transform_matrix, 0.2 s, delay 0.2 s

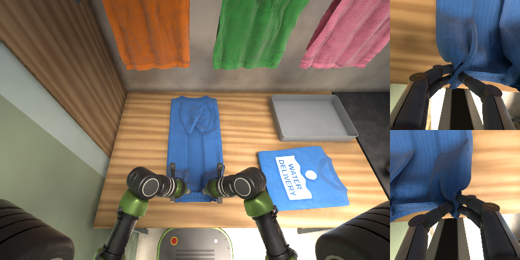R 287 -78 120, 12 0 -99, 0 -100 0, 2, tips 0 -9 142, 12 9 144, -12 9 145. L 287 71 121, 13 0 -99, 0 -100 0, 4, tips 0 10 142, 12 -11 145, -12 -11 145. Base. Head 0 57. Camera 100 0 860, 54 0 -84, 0 -100 0
right matrix: 0.992 0.001 0.125 0.287 0.001 -1.000 0.003 -0.078 0.125 -0.003 -0.992 0.120; gripper: 0.002; thumb: 0.000 -0.009 0.142; index: 0.012 0.009 0.144; middle: -0.012 0.009 0.145
left matrix: 0.992 0.001 0.126 0.287 0.002 -1.000 -0.003 0.071 0.126 0.003 -0.992 0.121; gripper: 0.004; thumb: 0.000 0.010 0.142; index: 0.012 -0.011 0.145; middle: -0.012 -0.011 0.145
base: 0.000 0.000 0.000
head: 0.001 1.001

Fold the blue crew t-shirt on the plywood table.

right matrix: 0.981 0.001 0.194 0.334 0.001 -1.000 0.003 -0.078 0.194 -0.003 -0.981 0.171; gripper: 0.000; thumb: 0.000 0.006 0.135; index: 0.012 -0.004 0.138; middle: -0.012 -0.004 0.139
left matrix: 0.980 0.001 0.201 0.333 0.002 -1.000 -0.003 0.072 0.201 0.003 -0.980 0.171; gripper: 0.000; thumb: 0.000 -0.005 0.135; index: 0.012 0.002 0.139; middle: -0.012 0.002 0.139
base: 0.000 0.000 0.001
